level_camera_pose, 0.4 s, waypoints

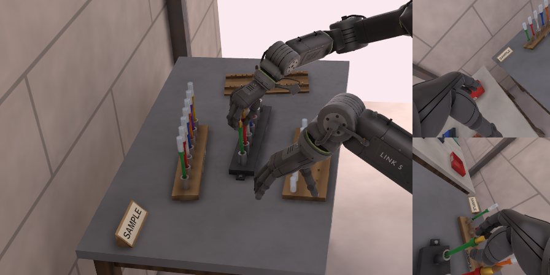R 2 983 1507, -29 96 1, -77 -23 -59, 25, tips 12 20 104, 19 58 105, 7 57 105, -8 35 50, -18 34 46. L 80 812 1006, 0 100 0, 97 0 -22, 81, tips 13 10 103, 18 -89 104, 3 -90 105, -11 -90 102, -24 -88 86. Base. Camera 1929, -5 56 83, 100 9 0
R501746627471596501423477441025t500500500i500500500m500500500r500500500l500500500 L520703501500600500597500478081t500500500i500500500m500500500r500500500l500500500 B500500500

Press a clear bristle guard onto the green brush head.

R501736626471596502423478440024t500502500i501500500m499501500r500499504l500499502
